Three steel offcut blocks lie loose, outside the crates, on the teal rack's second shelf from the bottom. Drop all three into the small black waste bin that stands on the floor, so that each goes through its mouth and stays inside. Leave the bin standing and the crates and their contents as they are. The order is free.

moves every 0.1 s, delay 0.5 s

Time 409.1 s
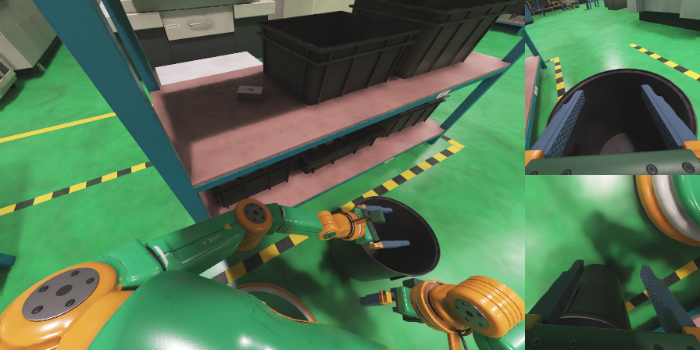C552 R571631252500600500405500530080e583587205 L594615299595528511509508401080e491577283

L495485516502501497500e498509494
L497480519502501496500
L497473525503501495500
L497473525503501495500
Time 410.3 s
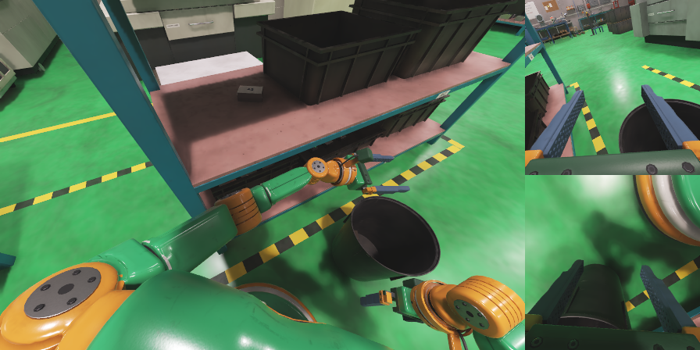C552 R571631251501600500405500530080e583587205 L589589322598515510507515401080e488575287

L488467520512494517500
L483466522511491518500
L478468523509489519500
L472473521505486517500
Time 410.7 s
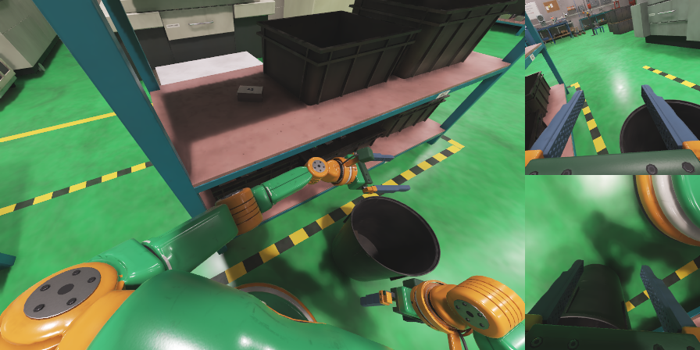C552 R571631251500600500405500530080e583587205 L589587323598518511507519402080e487573289

L468477519502483514500e496483503
L467480518501482512500e501510499
Re500500501 L465486519499481509500e509523496
Re500500499 L463491519497480506500e511523494
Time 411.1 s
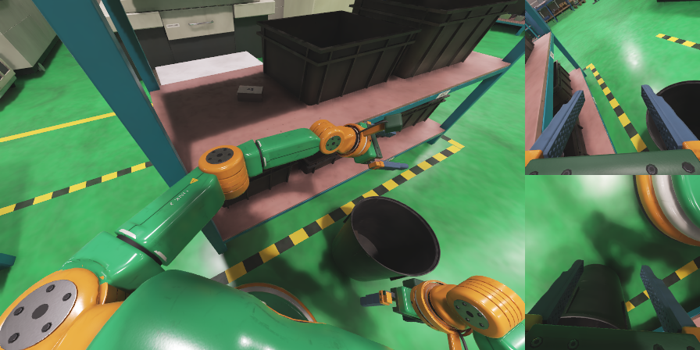C552 R571631251501600500405500530080e583587205 L583573332588540526510538408080e483553297

L460494518496479504500e512517494
L453496521495475503500e511516492
L443498526495471502500e510515492
L439501530495470500500e507512494
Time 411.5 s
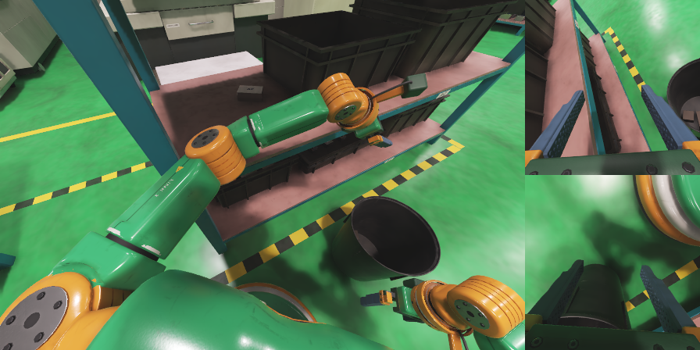C552 R571630252500600500405500530080e583587205 L569564340569554547525543413080e482552297

L439503532496471499500e504508496
L441503533498473498500e500504500
L443502535499475498500e497500502
L445502537500478498500e496497503
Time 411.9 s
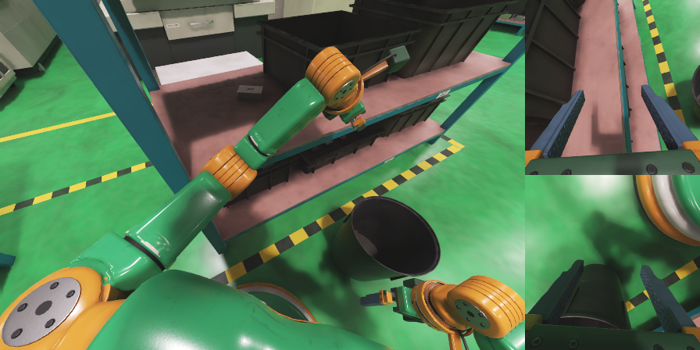C552 R571630252500600500405500530080e583587205 L549561350547560565552540425080e486559294

L447501538501480498500e494493504
L449500541502482499500e494486504
L451500542503484499500e495478506
Re500501500 L461500535502488499500e496474503
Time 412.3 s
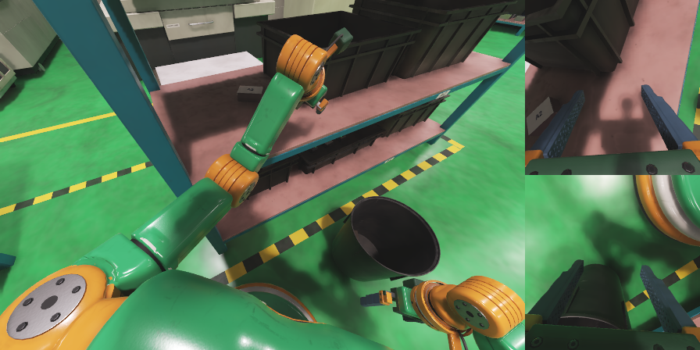C552 R571630251500600500405500530080e583587205 L524560365522561576579535449080e485560294

L472501525502492500500e497473501
L488502513e499481499
hold
hold
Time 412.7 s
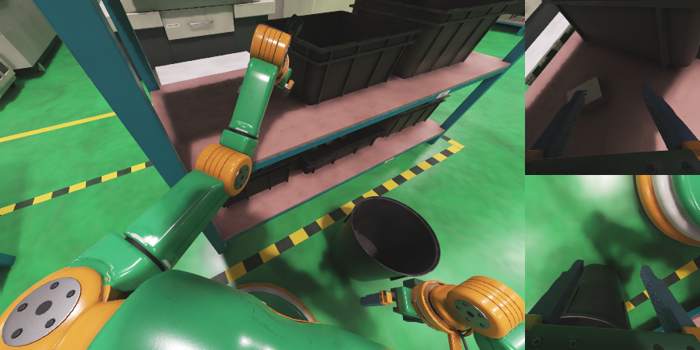C552 R571630251500600500405500530080e583587205 L502559383502559581590533473080e483553297

L501503499500500500500
hold
L500502499
L500506500500501500500
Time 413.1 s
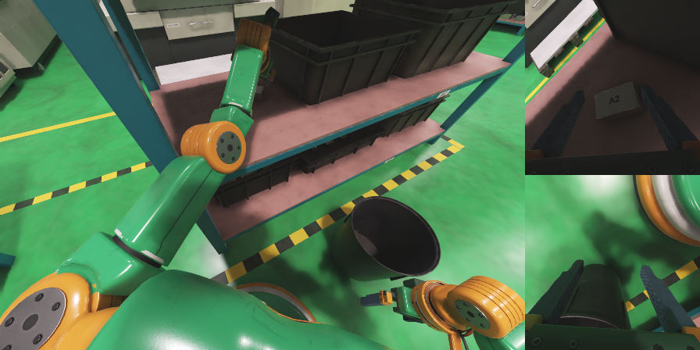C552 R571630251501600500405500530080e583587205 L495558390497557582592534480080e481545297

L500511501500501501500
L499515502501502502500
L498517501
L498516501500501501500
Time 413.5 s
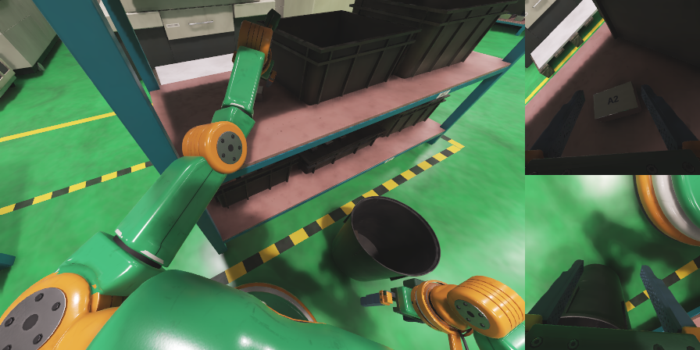C552 R571630251501600500405500530080e583587205 L495559390496557582592534480080e482545297

L498512500500501501500
L495507498500500500500
L492502496500498499500
L486500493500496499500
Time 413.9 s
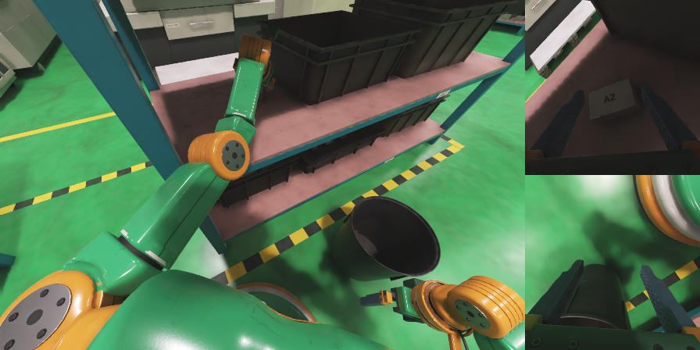C552 R571630251501600500405500530080e583587205 L495565391497556583591536479080e483551297

L480501490500494499500
L476501490500493499500
L475501491500493499500
L474501493500492499500
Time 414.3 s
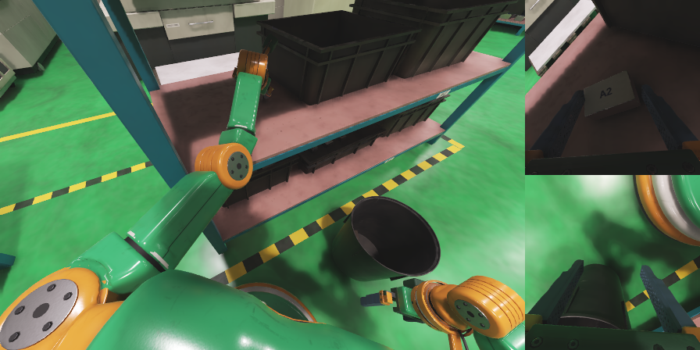C552 R571630251501600500405500530080e583587205 L493568391497556583591536479080e484555296

L473501495500492500500
L472501496500492500500
L473501497500492499500
L474500499500491499500
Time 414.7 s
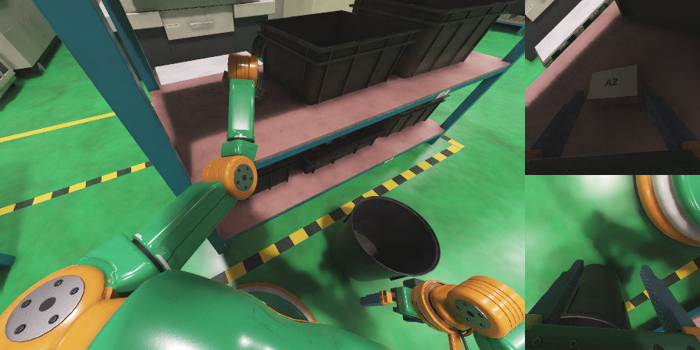C552 R571630251500600500405500530080e583587205 L484568387491556582593534487080e485561294

L474500501500491499500
L477500502500493499500
L482500502500495499500
L489500502
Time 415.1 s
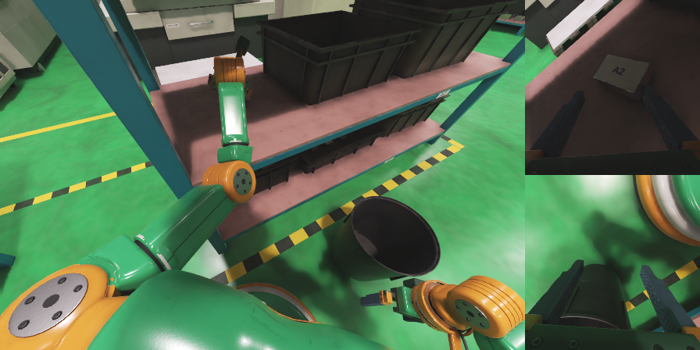C552 R571630251500600500405500530080e583587205 L473568386483556581595533497080e484563295

L495500501500498500500
hold
hold
L505501500502500498500
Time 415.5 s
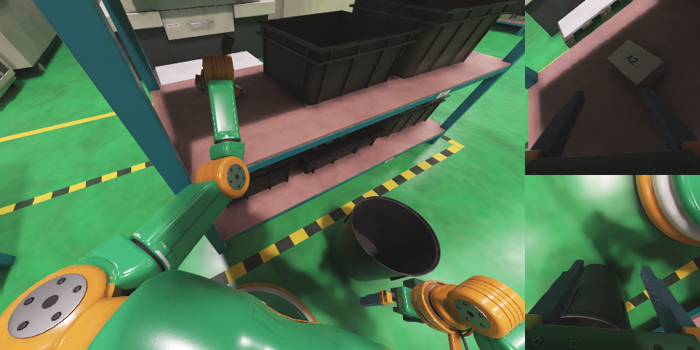C552 R571630251501600500405500530080e583587205 L464568386476557579595531507080e481562297

L512502500504500496500
L517501502507501493500
L519499505510502492500
L517500509511503491500
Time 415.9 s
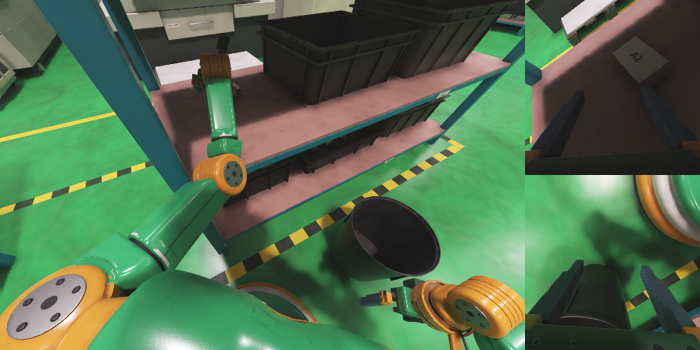C552 R571630251501600500405500530080e583587205 L463568387475557578595531508080e480562297

L515500512511503490500
L510501516511503490500
L506503520511503492500e497502501
L500504522509501494500e497494503
